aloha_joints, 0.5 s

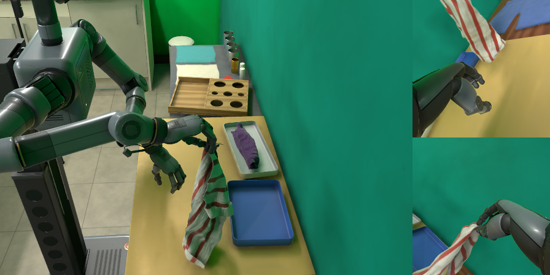R joints -60 79 59 138 70 -23 25, 491 -376 456, 52 12 -84, 82 21 54, 0, tips 19 49 122, 25 65 124, 6 46 124, -13 52 121. L joints 35 17 -81 108 4 -74 61, 374 -158 112, -1 0 -100, -81 59 1, 46, tips 17 -15 124, 26 -78 124, 6 -78 124, -15 -78 121. Torso joints 787. Base. Camera 425 -1170 1077, 7 80 -60, 100 -8 1
[0.608, 0.288, -1.412, 1.882, 0.077, -1.290, 1.067, 0.48, 0.017, -0.015, 0.124, 0.026, -0.078, 0.124, 0.006, -0.078, 0.124, -0.015, -0.078, 0.121, -1.047, 1.384, 1.033, 2.401, 1.216, -0.406, 0.440, 0.00, 0.019, 0.049, 0.122, 0.025, 0.065, 0.124, 0.006, 0.046, 0.124, -0.013, 0.052, 0.121, 0.787, 0.000, 0.000, 0.000]

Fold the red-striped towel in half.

[0.608, 0.288, -1.412, 1.882, 0.076, -1.290, 1.067, 0.48, 0.017, -0.016, 0.124, 0.026, -0.078, 0.124, 0.006, -0.078, 0.124, -0.015, -0.078, 0.121, -1.047, 1.384, 1.033, 2.401, 1.216, -0.406, 0.440, 0.00, 0.019, 0.054, 0.119, 0.025, 0.063, 0.124, 0.006, 0.044, 0.123, -0.013, 0.052, 0.121, 0.787, 0.000, 0.000, 0.000]
